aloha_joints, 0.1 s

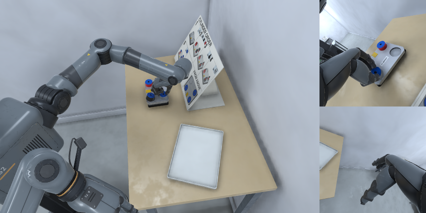R joints 82 44 -46 121 65 -111 82, 503 -7 310, 0 0 -100, 100 0 0, 96, tips 17 -13 122, 29 106 123, 6 107 125, -18 107 121. L joints 0 94 -8 92 102 -117 -165, 328 588 67, 0 1 -100, 98 21 0, 21, tips 20 -29 123, 25 -65 124, 6 -67 124, -14 -43 57. Torso joints 610. Base. Camera 725 -72 915, -34 53 -78, 89 45 -9
[-0.008, 1.640, -0.147, 1.602, 1.789, -2.044, -2.879, 0.22, 0.020, -0.029, 0.123, 0.025, -0.065, 0.124, 0.006, -0.067, 0.124, -0.014, -0.043, 0.057, 1.432, 0.762, -0.796, 2.115, 1.133, -1.931, 1.430, 1.00, 0.017, -0.013, 0.122, 0.029, 0.106, 0.123, 0.006, 0.107, 0.125, -0.018, 0.107, 0.121, 0.610, 0.000, 0.000, 0.000]

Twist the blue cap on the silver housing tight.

[-0.013, 1.698, -0.174, 1.614, 1.839, -2.003, -2.899, 0.06, 0.019, -0.041, 0.120, 0.025, -0.059, 0.122, 0.006, -0.061, 0.122, -0.013, -0.043, 0.057, 1.434, 0.763, -0.793, 2.115, 1.136, -1.933, 1.430, 1.00, 0.017, -0.013, 0.122, 0.029, 0.106, 0.124, 0.006, 0.107, 0.125, -0.018, 0.107, 0.121, 0.608, 0.000, 0.000, 0.000]
